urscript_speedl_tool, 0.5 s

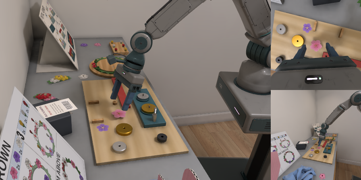R -21 511 794, -28 94 -18, -55 0 84, 70. Camera 586, 3 50 86, 100 -7 0

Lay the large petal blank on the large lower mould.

speedl(in_tool([-0.012, -0.002, 0.046, -0.01, 0.00, 0.02]), a=5)
rq_move(93)
